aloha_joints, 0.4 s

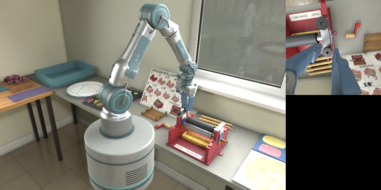R joints 87 26 119 1 34 9, 52 -464 191, 0 0 -100, 99 -12 1, 34. Torso joints 253. Base. Camera -828 380 838, 77 -48 -43, -53 -85 0
[1.527, 0.457, 2.079, 0.009, 0.598, 0.155, 0.38, 0.253, 0.000, 0.000, 0.000]

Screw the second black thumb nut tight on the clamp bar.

[1.539, 0.437, 2.119, 0.008, 0.584, -0.817, 0.38, 0.253, 0.000, 0.000, 0.000]
